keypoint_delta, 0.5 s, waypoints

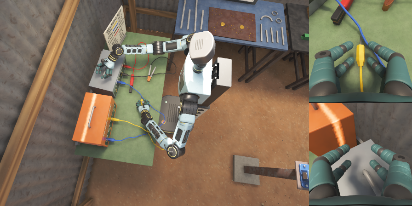R -330 1165 586, -58 53 -61, -72 0 69, 40, tips 19 -28 131, 19 28 131, -19 28 131, -19 -28 131. L -33 1359 440, -16 61 77, 98 0 21, 27, tips 19 22 131, 19 -22 131, -19 -21 131, -19 22 131. Base. Camera 2204, 5 95 31, 100 -5 0

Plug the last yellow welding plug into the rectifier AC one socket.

R500500500503500497497500503t500500500i500500500m500500500r500500500 L501517500494501498503501499t500499500i500500500m500499500r500500500 B500500500
